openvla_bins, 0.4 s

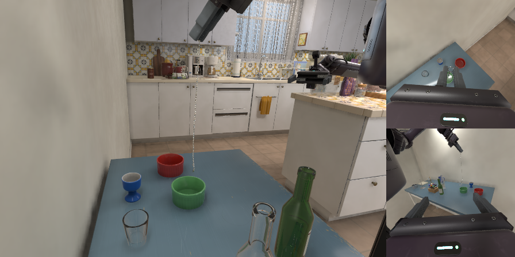R 432 -181 798, -63 33 -70, -77 -18 61, 110. L 12 -196 434, -57 62 54, 50 -25 83, 14. Camera 354, 3 -95 -31

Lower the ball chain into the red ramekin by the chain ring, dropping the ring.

128 128 128 128 128 128 255 128 128 128 128 128 128 26
